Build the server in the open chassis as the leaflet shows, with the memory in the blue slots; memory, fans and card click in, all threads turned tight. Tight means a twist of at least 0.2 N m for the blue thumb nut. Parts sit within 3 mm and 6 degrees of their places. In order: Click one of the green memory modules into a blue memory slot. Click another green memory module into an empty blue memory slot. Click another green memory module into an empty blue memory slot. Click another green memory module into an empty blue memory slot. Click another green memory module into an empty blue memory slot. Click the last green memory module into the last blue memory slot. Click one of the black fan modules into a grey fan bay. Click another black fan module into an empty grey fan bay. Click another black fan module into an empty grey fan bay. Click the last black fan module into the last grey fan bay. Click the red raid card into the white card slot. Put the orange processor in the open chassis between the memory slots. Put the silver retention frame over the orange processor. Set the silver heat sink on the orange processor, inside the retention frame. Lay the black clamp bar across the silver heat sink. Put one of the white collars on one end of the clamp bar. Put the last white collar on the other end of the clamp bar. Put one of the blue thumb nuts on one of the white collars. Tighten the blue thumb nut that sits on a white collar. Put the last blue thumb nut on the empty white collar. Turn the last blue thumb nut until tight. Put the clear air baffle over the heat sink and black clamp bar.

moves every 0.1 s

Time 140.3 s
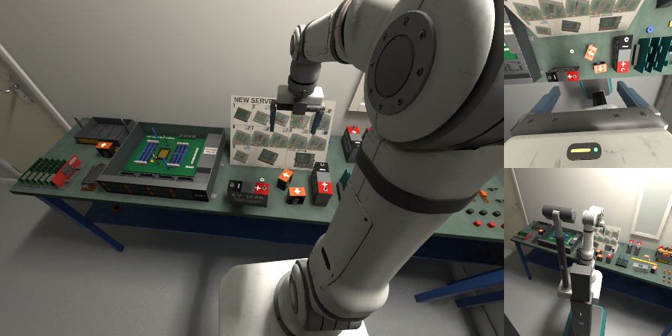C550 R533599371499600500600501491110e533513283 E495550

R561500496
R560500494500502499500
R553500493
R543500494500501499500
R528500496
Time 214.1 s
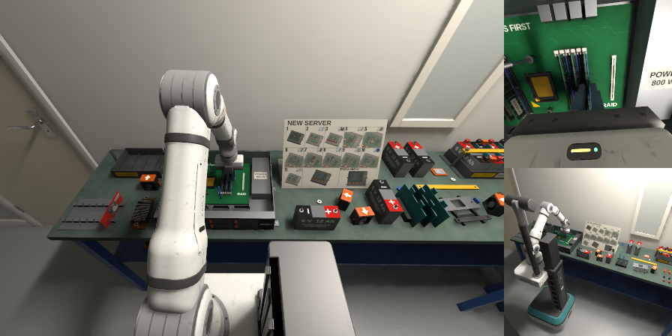C545 R478673404500600500600500499010e472546342 E410546

hold
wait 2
R500488500
R500474500
R503460499
R508454497500501500500
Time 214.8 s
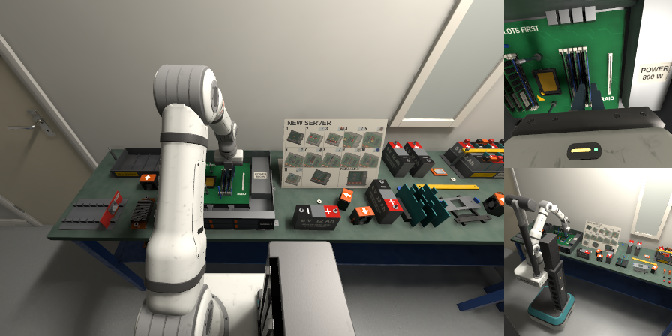C545 R478664404500600500600500499010e471541338 E410546

R519455494500503500500
R530462489500504500500
R540475485500504500500
R545487483500505500540
R548495483499505500540
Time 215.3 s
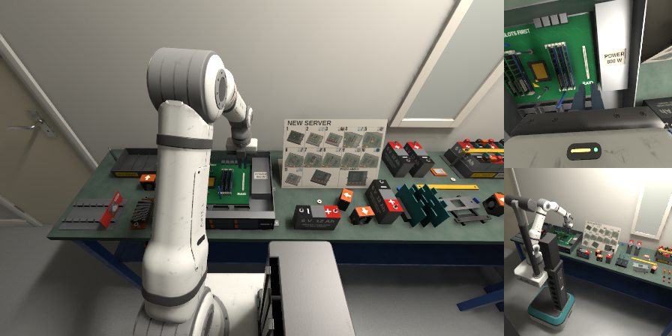C545 R494648398500600501600500493010e478532326 E410546

R549499482499505500540
R550500482500505500540
R549500482500506500536
R544500484500505499500
R537500487500504499500
